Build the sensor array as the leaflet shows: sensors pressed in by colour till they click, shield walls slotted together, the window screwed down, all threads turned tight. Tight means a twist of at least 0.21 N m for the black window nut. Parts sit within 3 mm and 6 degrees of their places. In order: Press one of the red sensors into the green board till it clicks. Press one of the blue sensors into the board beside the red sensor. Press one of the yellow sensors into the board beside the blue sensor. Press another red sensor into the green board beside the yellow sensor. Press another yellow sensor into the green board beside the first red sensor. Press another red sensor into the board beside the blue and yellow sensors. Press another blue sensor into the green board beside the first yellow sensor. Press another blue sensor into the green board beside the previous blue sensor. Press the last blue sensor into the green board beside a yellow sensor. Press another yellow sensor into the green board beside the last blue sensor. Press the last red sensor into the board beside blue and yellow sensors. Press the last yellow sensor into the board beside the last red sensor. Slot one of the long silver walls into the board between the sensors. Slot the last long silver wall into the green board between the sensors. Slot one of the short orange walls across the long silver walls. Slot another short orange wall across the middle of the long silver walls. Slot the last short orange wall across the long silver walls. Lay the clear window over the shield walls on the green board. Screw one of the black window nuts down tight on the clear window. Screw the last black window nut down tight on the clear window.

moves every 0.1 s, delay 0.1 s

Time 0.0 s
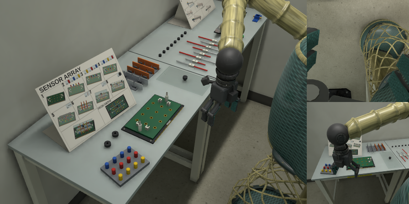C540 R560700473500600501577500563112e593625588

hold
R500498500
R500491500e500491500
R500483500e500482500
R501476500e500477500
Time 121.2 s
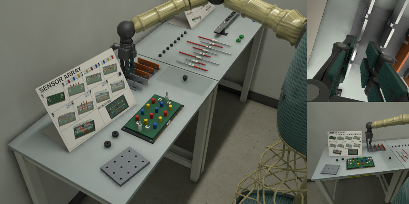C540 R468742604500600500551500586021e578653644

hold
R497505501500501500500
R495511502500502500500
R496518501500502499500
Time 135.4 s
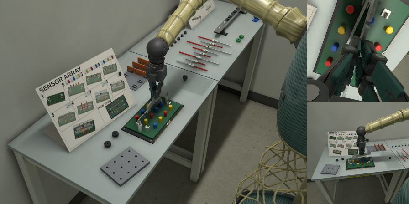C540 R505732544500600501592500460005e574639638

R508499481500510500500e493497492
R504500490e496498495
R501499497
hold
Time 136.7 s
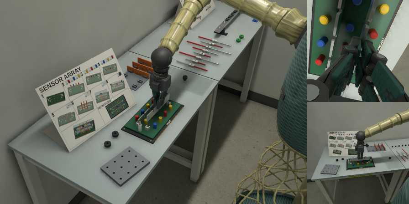C540 R507742538497600495586500449005e570644636

R501508500
R501506500
R501505501
R501505501
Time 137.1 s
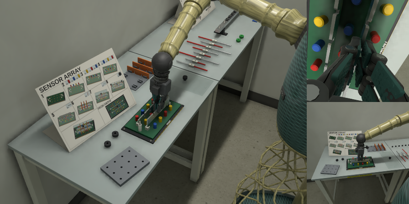C540 R508746538497600495586500449005e570645636

R501504500
R500504500501501499500
R499505499503501498500
R499506497504500498500
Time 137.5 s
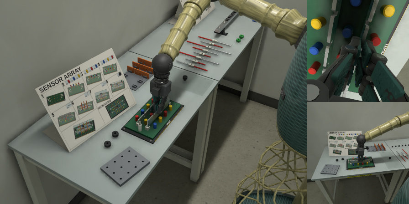C540 R508747538497600495586500448005e570646636

R499506497503499498500
R500505499502500499500
hold
hold
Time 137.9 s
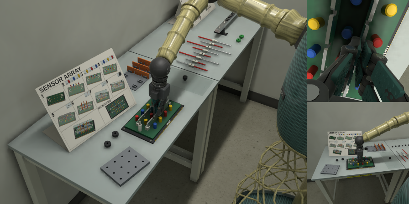C540 R507750538500600500586500448005e566646632

R500499500
hold
hold
R500499499500500500510
R500499499500500500506
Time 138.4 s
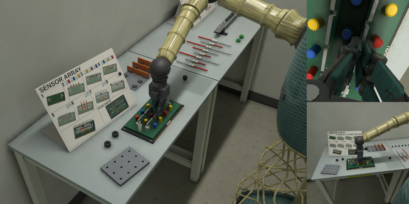C540 R507750538500600500586500448005e566646632

hold
hold
R500496500
R500488500
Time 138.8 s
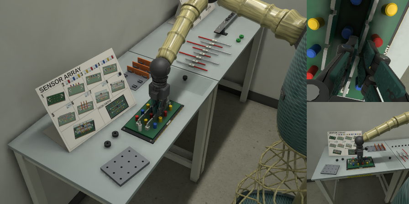C540 R507750538500600500586500448012e566646632

R500477501500497500500e505492504
R499467504500492500500e508488506
R497466513500488500500e513486511
R494473524500484500500e518490517
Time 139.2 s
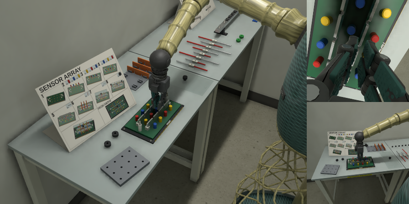C540 R507737540500600500591500458012e570640635

R491483534500482500509e519496518
R490492538500482500500e519502519
R490496540501482500500
R490499540501481500500
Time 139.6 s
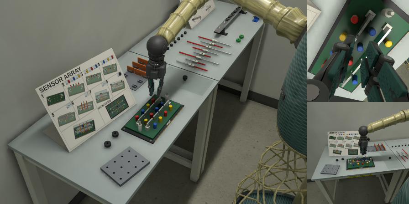C540 R503732554500600499598500480021e577640642

R489500539500481500500
R489500539500482500500
R490500540501482500500
R490500540501482500500
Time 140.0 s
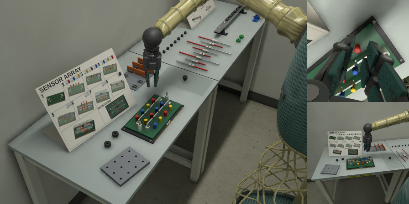C540 R498732574500600500599500512021e586642650

R490500539501482500500
R490500539501482501500e513509511
R489499539500481501500
R490500540500481500500
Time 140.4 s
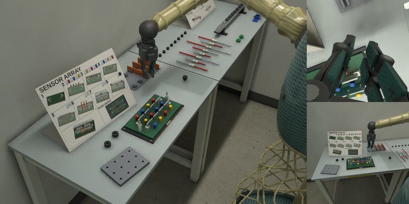C540 R494732589500600500593500536021e591644653

R490500540501482500500
R490500539501482500500
R489500539501482501500
R489502539501482501500
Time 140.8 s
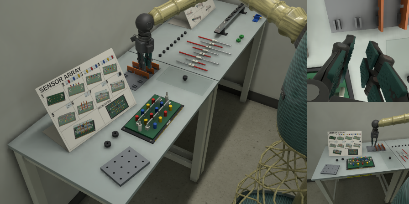C540 R489733609500600500578500563021e596646657

R490508537501482500500
R492516533500482500500
R494520524500484500500
R497519512501488501500
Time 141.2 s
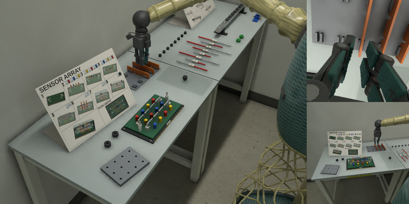C540 R486739623501600499559500581021e597650658

R499513502501493501500
hold
hold
hold
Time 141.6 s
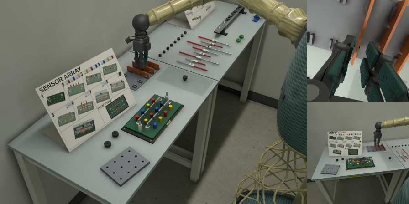C540 R485742624500600500553500584021e596652658

hold
R500505500
R500512499
R500518499
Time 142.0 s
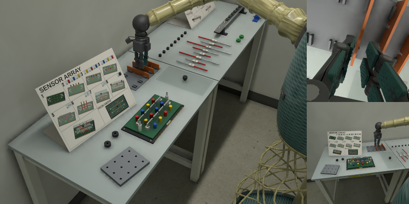C540 R485744624500600500554500584021e596652658

R500520500
R501518500
R501514499e499509500
R500506498
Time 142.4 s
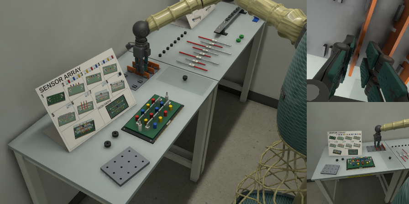C540 R485753624500600500554500584021e595656657

R500502499
hold
R501500499500500500479
hold
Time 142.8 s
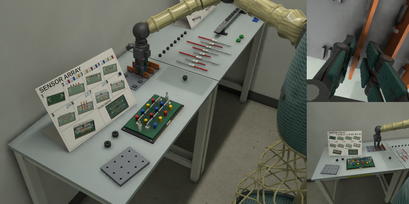C540 R485753624500600500554500584021e595656657

hold
R500499500
hold
hold
hold
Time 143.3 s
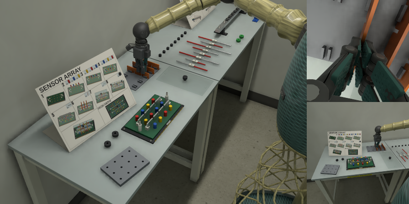C540 R485753624500600500554500584005e595656658

R500490499
R500480498
R501466496
R504456492
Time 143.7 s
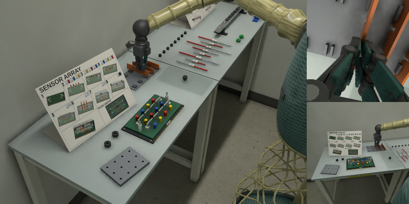C540 R486745624500600500554500584005e596653658

R510460478
R516471463
R520485454
R522494449500499499500e499496499
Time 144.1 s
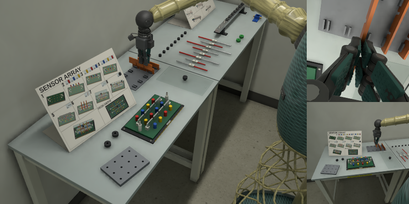C540 R490733613499600500554500584005e599648659

R523499447e495499497
R522500447
R520499447
R519499446
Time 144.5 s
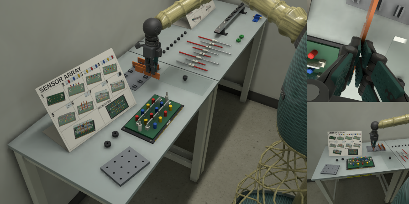C540 R500732591500600501553500585005e597646658

R515500445499499500500
R510500444e475499482
R504500443
R501500443
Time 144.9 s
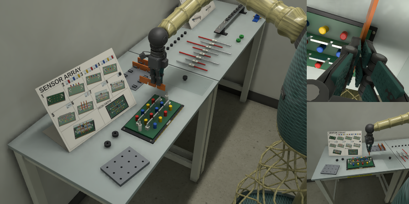C540 R505732564500600500552500585005e585643649

R497499444
R495499444500499500500
R493500445e465500464
R493500449
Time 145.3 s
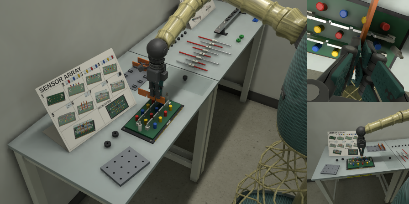C540 R504732543500600501552499586005e573641638

R495500461
R497499475
R499499488
hold
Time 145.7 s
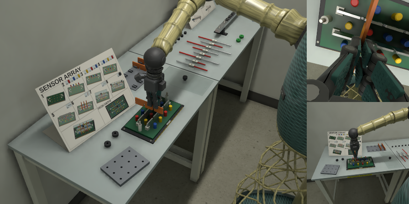C540 R501732527500600501552500585005e562641626

R500500499
hold
R500501500
R500507500
